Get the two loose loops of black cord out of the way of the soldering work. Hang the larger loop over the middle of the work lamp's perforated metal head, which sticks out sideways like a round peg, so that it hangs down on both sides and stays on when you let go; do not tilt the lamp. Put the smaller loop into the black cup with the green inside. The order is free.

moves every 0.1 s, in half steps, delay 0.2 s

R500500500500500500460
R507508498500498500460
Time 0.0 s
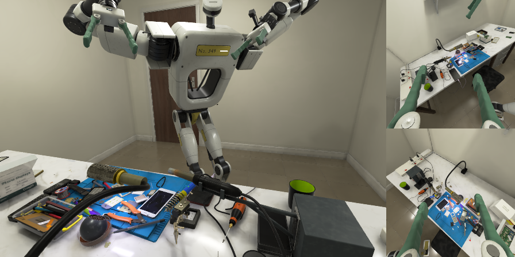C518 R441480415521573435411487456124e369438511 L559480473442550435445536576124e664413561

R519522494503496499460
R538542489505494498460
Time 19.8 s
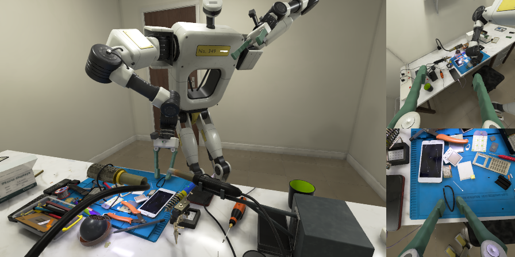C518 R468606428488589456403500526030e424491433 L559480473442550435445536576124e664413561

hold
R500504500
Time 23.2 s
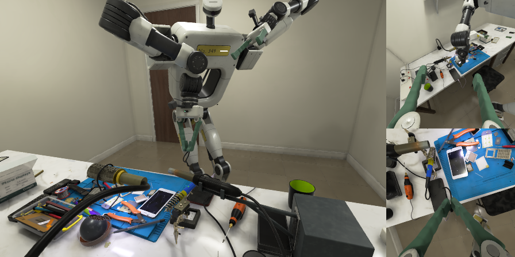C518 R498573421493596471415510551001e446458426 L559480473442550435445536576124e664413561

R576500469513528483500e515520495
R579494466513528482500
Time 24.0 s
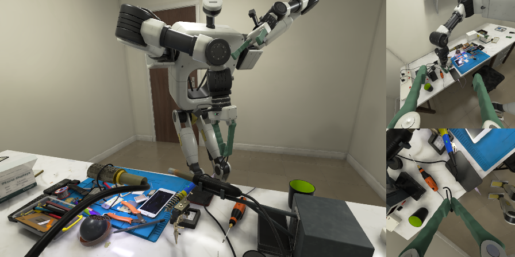C518 R534571405512599491448514584001e459465424 L559480473443550435445536576124e664412561

R579496466513528482500e538516501
R579496466511528483500
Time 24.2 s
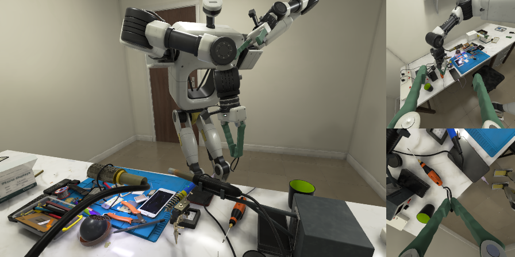C518 R540571403516599494455513588001e461466424 L559480473443550435445536576124e664412561

R580496464511526483500
R584498463513526483500
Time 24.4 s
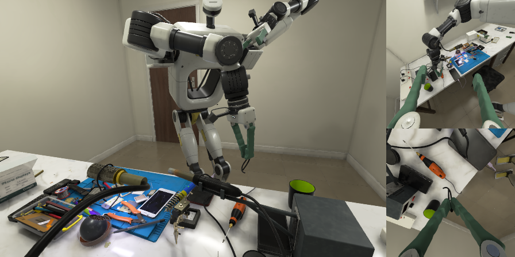C518 R549571399522598497465511593001e466468424 L559480473443550435445536576124e664412561

R584502463513526483500
R586504464510524485500
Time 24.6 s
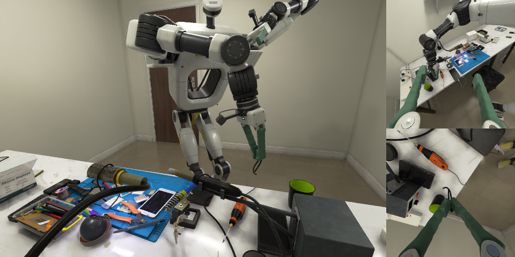C518 R558570395527596499475508597001e471471425 L559480473443550435445536576124e664413561

R584506465507520488500
R581510466506516489500e593516531
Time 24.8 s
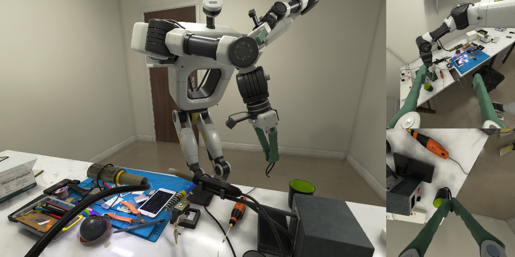C518 R569571390534594501487503599001e483475427 L559480473443550435445536576124e664413561

R573510470504512491500e594512535
R556508476502508494500e580514537
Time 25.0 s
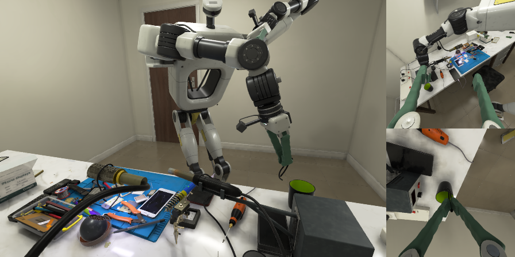C518 R578572387538593502493501600001e493477430 L559480473443550435445536576124e664412561

R536508484501506496500e556512527
R516504491e523506513
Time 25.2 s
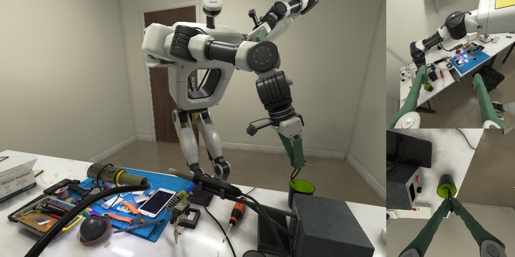C518 R584572384540592502496499600001e503479435 L559480473442550435445536576124e664413561

Re504500501
hold
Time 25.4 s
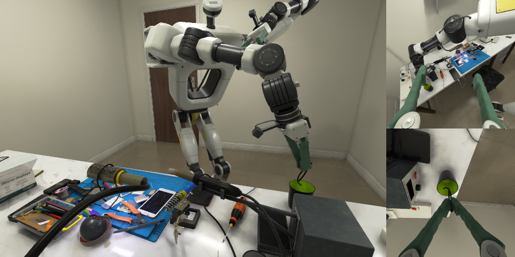C518 R587573383541591502497499600001e506480436 L559480473442550435445536576124e664413561

hold
hold
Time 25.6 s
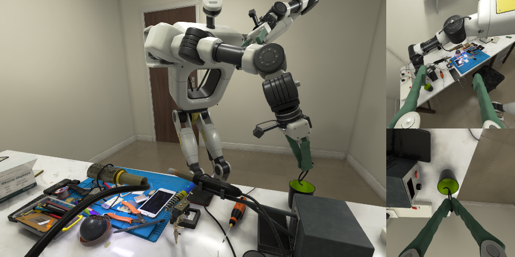C518 R586573383541591502497499600001e506480436 L559480473442550435445536576124e664413561

R501514498
R501530498
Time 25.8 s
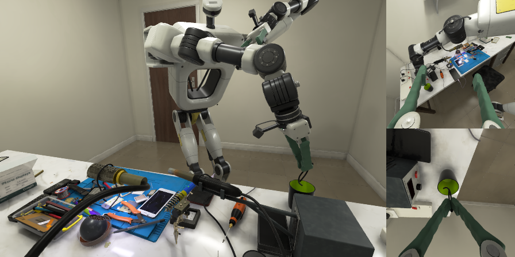C518 R586573383541591502497499600001e506480436 L559480473442550435445536576124e664413561

R500546500
R501552498
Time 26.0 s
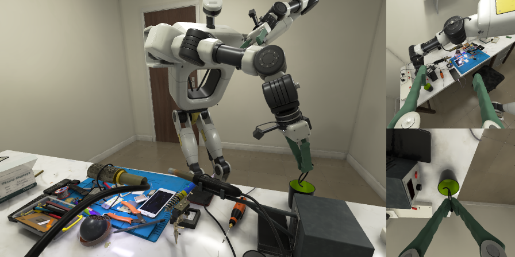C518 R586575383541591502497499600001e506480437 L559480473442550435445536576124e664413561

R502556501
R501554498
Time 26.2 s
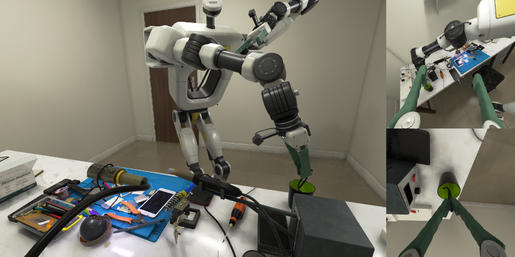C518 R586580383541591502497499600001e509484438 L559480473442550435445536576124e664413561

R501546498
R503536499
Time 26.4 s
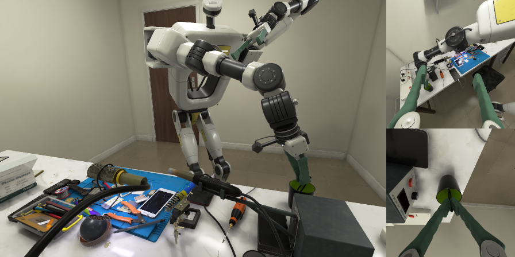C518 R587586383541591502497499600001e512489442 L559480473442550435445536576124e664413561

R503520499
R501508498
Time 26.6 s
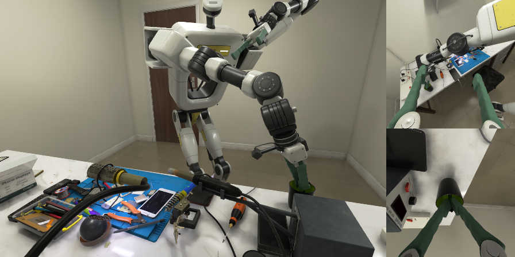C518 R587591383541591502497499600001e515496446 L559480473442550435445536576124e664413561

hold
hold
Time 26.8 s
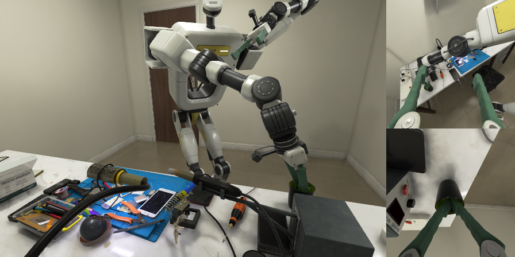C518 R587592383541591502497499600001e515497446 L559480473442550435445536576124e664413561

hold
R500500500500500500512
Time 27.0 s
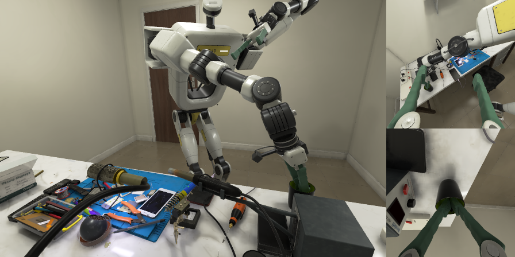C518 R587592383541591502497500600001e515497446 L559480473442550435445536576124e664413561

hold
hold
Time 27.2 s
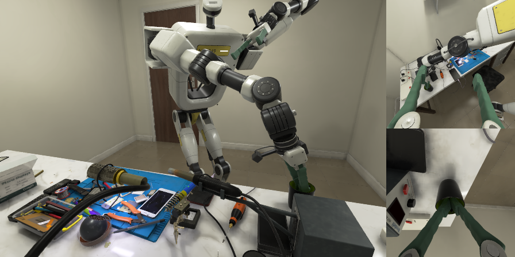C518 R587592383541591501497500600001e515497446 L559480473442550435445536576124e664413561

hold
hold
